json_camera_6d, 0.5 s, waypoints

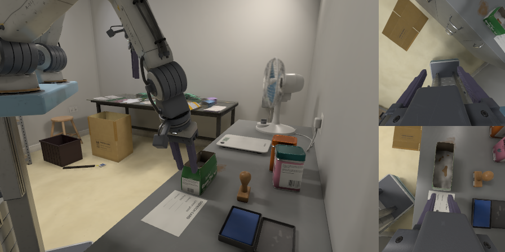R -6 107 569, 16 81 56, 89 12 -43, 30. L -213 -203 855, 0 96 27, 32 25 -91, 80. Camera 351, 0 -96 -27
{"right": {"position": [-0.006, 0.107, 0.569], "rotation": [0.417, -0.572, 0.706, 0.895, 0.122, -0.430], "gripper": 0.030}, "left": {"position": [-0.213, -0.203, 0.855], "rotation": [0.948, -0.083, 0.306, 0.317, 0.254, -0.914], "gripper": 0.080}}

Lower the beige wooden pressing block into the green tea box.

{"right": {"position": [-0.003, 0.157, 0.592], "rotation": [0.425, -0.526, 0.737, 0.895, 0.121, -0.430], "gripper": 0.030}, "left": {"position": [-0.213, -0.203, 0.854], "rotation": [0.948, -0.083, 0.306, 0.317, 0.255, -0.914], "gripper": 0.080}}
